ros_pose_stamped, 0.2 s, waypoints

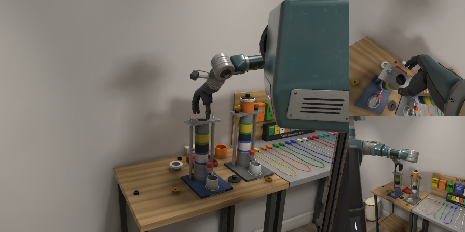R 300 -442 297, 0 0 -100, 62 -78 0, 67, tips 14 5 125, 24 88 126, 6 87 125, -10 41 66, -21 39 59. Base. Camera 169 578 595, 22 -93 -29, -97 -23 -1
pose: {position: {x: 0.2997, y: -0.4423, z: 0.2969}, orientation: {x: 0.944, y: 0.330, z: 0.002, w: 0.001}}
gripper: {position: 0.0674}
thumb: {thumb_x: 0.0145, thumb_y: 0.0052, thumb_z: 0.1246}
index: {index_x: 0.0240, index_y: 0.0878, index_z: 0.1257}
middle: {middle_x: 0.0064, middle_y: 0.0874, middle_z: 0.1253}
ring: {ring_x: -0.0103, ring_y: 0.0407, ring_z: 0.0660}
little: {little_x: -0.0214, little_y: 0.0389, little_z: 0.0591}
base: {forward: 0.0000, left: 0.0000, turn_left: 0.000}

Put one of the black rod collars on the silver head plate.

pose: {position: {x: 0.3115, y: -0.4421, z: 0.3154}, orientation: {x: 0.944, y: 0.331, z: 0.002, w: 0.000}}
gripper: {position: 0.0675}
thumb: {thumb_x: 0.0146, thumb_y: 0.0046, thumb_z: 0.1246}
index: {index_x: 0.0239, index_y: 0.0886, index_z: 0.1257}
middle: {middle_x: 0.0064, middle_y: 0.0876, middle_z: 0.1254}
ring: {ring_x: -0.0103, ring_y: 0.0407, ring_z: 0.0662}
little: {little_x: -0.0215, little_y: 0.0393, little_z: 0.0584}
base: {forward: -0.0001, left: 0.0000, turn_left: 0.000}
